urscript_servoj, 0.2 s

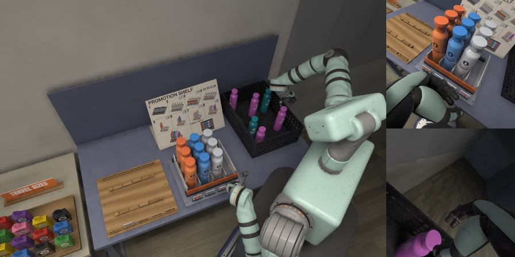R joints 78 86 -122 98 -127 86 -48, 293 -562 214, 0 0 -100, -58 -81 0, 42, tips 13 12 104, 20 66 105, 5 67 106. L joints -11 11 -36 139 48 -109 118, 234 13 238, -17 -78 -61, -80 -26 55, 13, tips 13 -27 104, 20 -52 106, 6 -52 105. Torso joints 440. Base. Camera 48 576 1348, 38 -49 -79, -80 -60 -1
servoj([1.3582, 1.5063, -2.1356, 1.7090, -2.2252, 1.5060, -0.8366]) # right
rq_move(122) # right
set_thumb([0.013, 0.012, 0.104]) # right
set_index([0.020, 0.066, 0.105]) # right
set_middle([0.005, 0.067, 0.106]) # right
servoj([-0.1930, 0.1975, -0.6324, 2.4299, 0.8396, -1.8939, 2.0562]) # left
rq_move(215) # left
set_thumb([0.013, -0.027, 0.104]) # left
set_index([0.020, -0.052, 0.106]) # left
set_middle([0.006, -0.052, 0.105]) # left
set_torso([0.440])
set_base([0.000, 0.000, 0.0000])

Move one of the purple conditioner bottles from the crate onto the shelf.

servoj([1.3570, 1.5058, -2.1352, 1.7053, -2.2241, 1.5037, -0.8389]) # right
rq_move(121) # right
set_index([0.021, 0.067, 0.105]) # right
rq_move(216) # left
set_base([0.000, 0.000, -0.0002])
